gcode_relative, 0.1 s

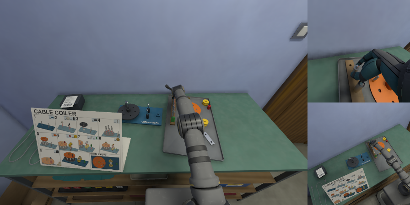R 756 -13 60, 35 29 -89, 65 -76 0, 11, tips 13 22 104, 13 55 106, 5 36 62. Base. Camera 24 157 675, 74 -1 -68, -2 -100 0

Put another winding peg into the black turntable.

G91 G1 X0.0 Y0.0 Z0.0 A0.0 B0.0 C0.0 S4.8
M100 (thumb) 0.0 2.2 -0.8
M100 (index) 0.0 -1.3 0.0
